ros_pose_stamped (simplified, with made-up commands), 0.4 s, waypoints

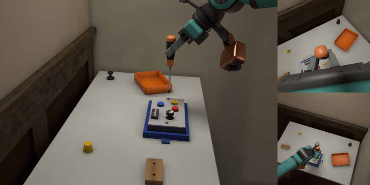R 743 -116 206, 65 -1 -76, 1 -100 2, 30. Camera 498 747 470, 34 -84 -42, -92 -39 3
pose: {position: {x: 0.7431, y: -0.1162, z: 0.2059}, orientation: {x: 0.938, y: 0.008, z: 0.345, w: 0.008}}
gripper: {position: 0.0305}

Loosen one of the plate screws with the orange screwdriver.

pose: {position: {x: 0.7395, y: -0.1232, z: 0.1985}, orientation: {x: 0.936, y: -0.012, z: 0.352, w: 0.001}}
gripper: {position: 0.0002}
